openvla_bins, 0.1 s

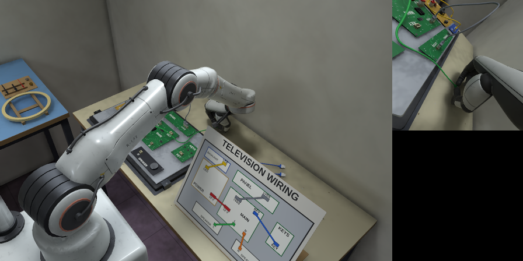R 94 -17 1458, 11 60 79, -58 -61 55, 0, tips 24 51 156, 26 78 158, 9 62 105, -14 57 94, -30 56 85. Base. Camera 967, 0 -74 -67

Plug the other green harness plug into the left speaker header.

128 128 128 128 128 128 0 128 130 127 128 126 127 128 128 126 128 128 127 128 128 126 128 128 128
